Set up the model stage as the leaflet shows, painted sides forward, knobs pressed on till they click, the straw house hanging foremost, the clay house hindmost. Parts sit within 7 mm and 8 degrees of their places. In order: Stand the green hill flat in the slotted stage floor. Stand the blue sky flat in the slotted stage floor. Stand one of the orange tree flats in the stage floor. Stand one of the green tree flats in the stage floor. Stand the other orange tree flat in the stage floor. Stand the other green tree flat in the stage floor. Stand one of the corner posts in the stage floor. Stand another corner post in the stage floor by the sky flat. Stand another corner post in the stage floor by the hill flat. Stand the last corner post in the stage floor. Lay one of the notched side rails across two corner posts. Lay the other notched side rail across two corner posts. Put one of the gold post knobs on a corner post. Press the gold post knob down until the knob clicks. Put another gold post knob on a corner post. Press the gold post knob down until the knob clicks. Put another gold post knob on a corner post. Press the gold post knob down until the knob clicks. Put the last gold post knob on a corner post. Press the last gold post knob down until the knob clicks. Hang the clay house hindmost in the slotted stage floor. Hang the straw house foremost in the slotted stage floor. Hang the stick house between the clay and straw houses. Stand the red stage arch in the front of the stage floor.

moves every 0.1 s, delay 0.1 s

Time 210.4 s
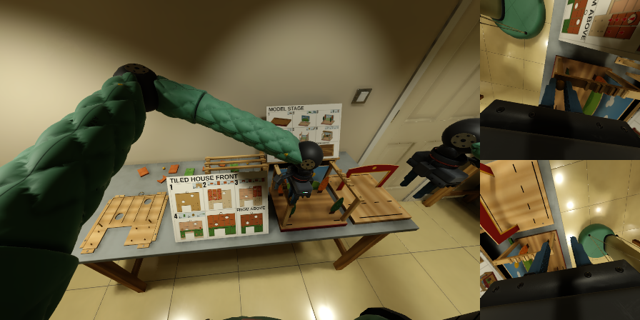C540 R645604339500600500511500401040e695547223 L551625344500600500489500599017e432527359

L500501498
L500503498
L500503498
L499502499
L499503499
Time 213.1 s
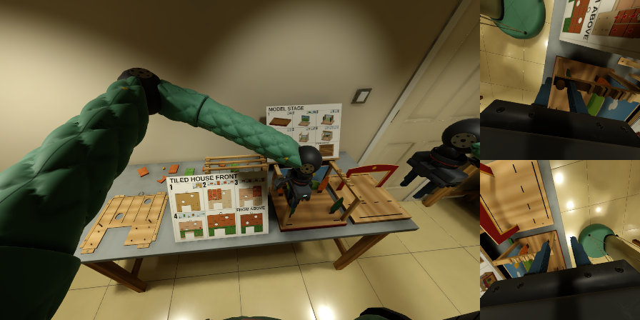C540 R645604339500600500511500401040e695547223 L551629344500600500489500599031e433530360

L498482499e504490498
L498484499e502492499
L499489499
L499495499
hold
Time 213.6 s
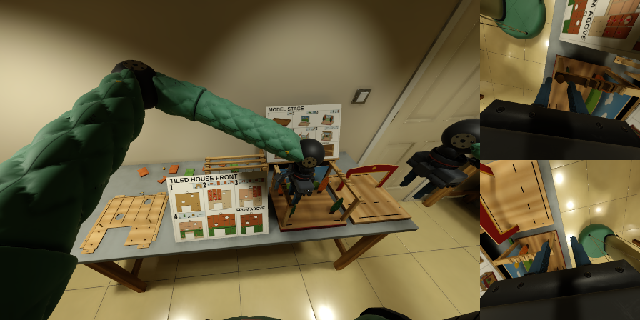C540 R645605339500600500511500401040e695547223 L551622344500600500489500599031e432525359

L499499499500500500469
hold
hold
hold
hold
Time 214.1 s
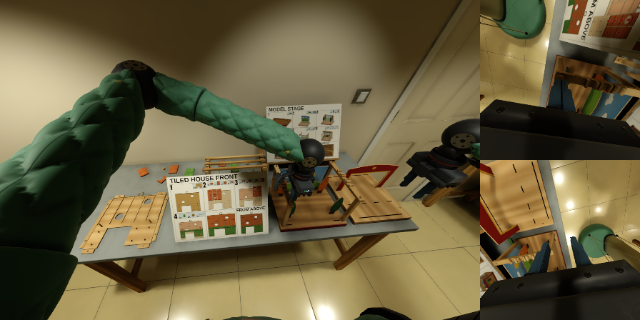C540 R645605339500600500511500401040e695547223 L551623344500600500489500599000e432525359

hold
L499500499
L499503499
L499505499
L499506499
L499504499
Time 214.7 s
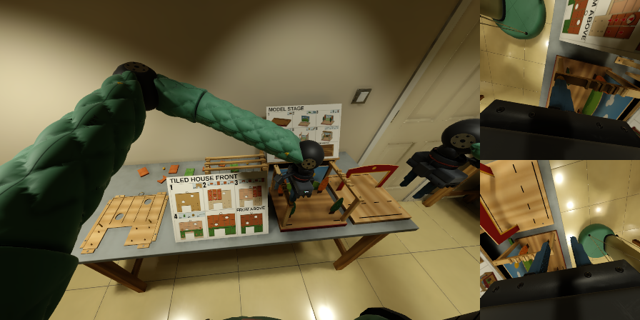C540 R645605339500600500511500401040e695547223 L551624344500600500489500599000e433526359

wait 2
L499503499
L499505499
L499508499
L499509499
L499510499
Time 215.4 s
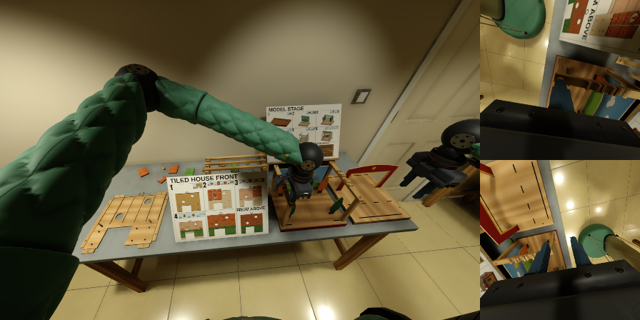C540 R645605340500600500511500401040e695547224 L551626344500600500489500599000e433528360

L498511499
hold
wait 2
L498500498
L497489499
L492480502
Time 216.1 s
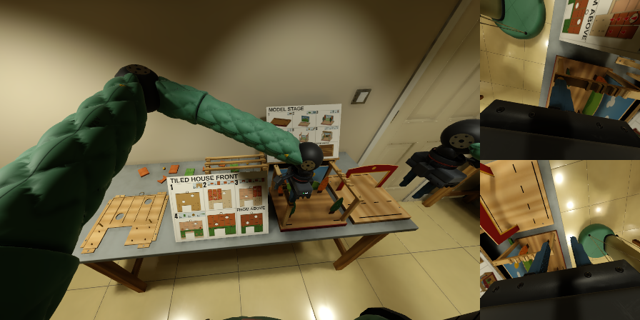C540 R645605340500600500511500401040e695547224 L551625344500600500489500599000e433528360

L483474507501499500500
L469478514
L457483522500498500530e460492494
L450487526e454494492
L449488528500498500500e453495490
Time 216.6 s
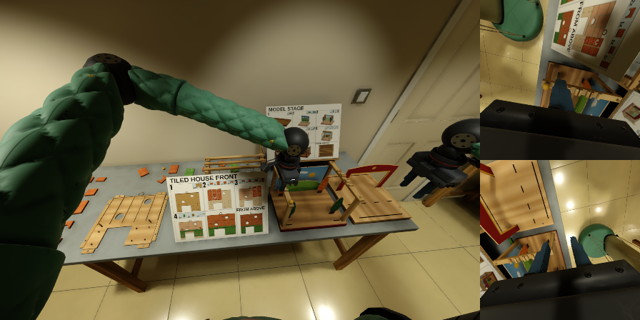C540 R645604339500600500511500401040e695547223 L537616351500600500487500599000e419522357

L450488527500498500500e456498489
L451487527500498500500e456497487
L452487526500498500500
L451487526
L450487526500498501500
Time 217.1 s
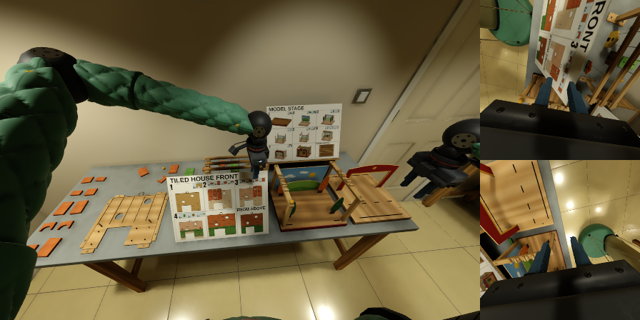C540 R646604339500600500511500401040e696547223 L512610365501600500484500599030e394518349

L449487527
L451488526500498500500e466499483
L450487527500498500500e467498482
L451487527500498500500
L449487527500498501500
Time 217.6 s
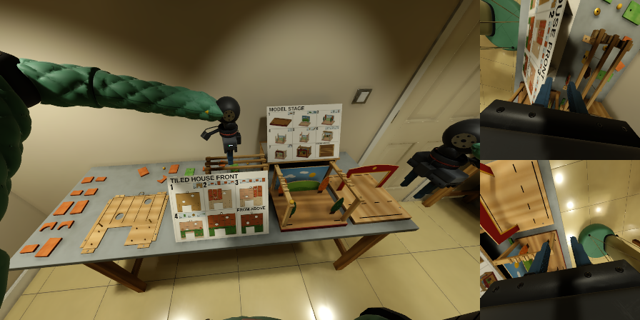C540 R646604339500600500511500401040e696547223 L487604379500600500481500598030e373517339

L449491527500498500500
L449494527501498500500e476504484
L450502527501498500500
L451508526501498501500
L453518525500498501500
